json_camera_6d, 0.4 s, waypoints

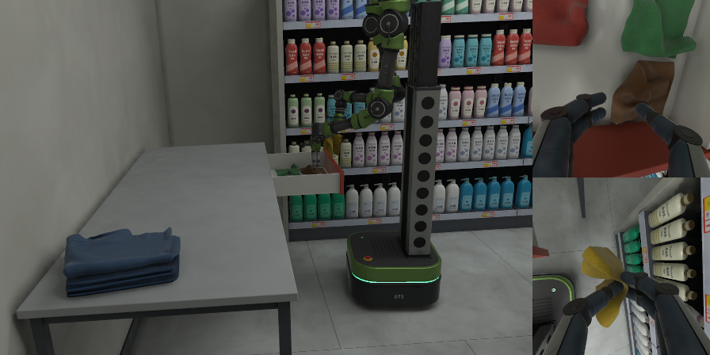R 409 -264 2880, -19 76 62, -3 -63 78, 0, tips 0 -5 144, 12 8 146, -12 8 146. L 264 -82 2594, -1 85 52, -5 -52 85, 40, tips 0 29 145, 12 -29 146, -12 -28 146. Base. Camera 1452, -4 -95 -30
{"right": {"position": [0.409, -0.264, 2.880], "rotation": [-0.982, -0.129, -0.139, -0.027, -0.631, 0.775], "gripper": 0.000, "thumb": [0.000, -0.005, 0.144], "index": [0.012, 0.008, 0.146], "middle": [-0.012, 0.008, 0.146]}, "left": {"position": [0.264, -0.082, 2.594], "rotation": [-0.999, 0.022, -0.050, -0.054, -0.520, 0.852], "gripper": 0.040, "thumb": [0.000, 0.029, 0.145], "index": [0.012, -0.029, 0.146], "middle": [-0.012, -0.028, 0.146]}, "base": [0.000, 0.000, 0.000]}

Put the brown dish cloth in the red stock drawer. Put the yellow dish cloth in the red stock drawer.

{"right": {"position": [0.409, -0.264, 2.880], "rotation": [-0.982, -0.129, -0.139, -0.027, -0.630, 0.776], "gripper": 0.000, "thumb": [0.000, 0.022, 0.127], "index": [0.012, -0.014, 0.135], "middle": [-0.012, -0.013, 0.136]}, "left": {"position": [0.250, -0.098, 2.614], "rotation": [-0.998, 0.023, -0.051, -0.056, -0.298, 0.953], "gripper": 0.036, "thumb": [0.000, 0.027, 0.146], "index": [0.012, -0.027, 0.146], "middle": [-0.012, -0.027, 0.147]}, "base": [0.000, 0.000, 0.000]}
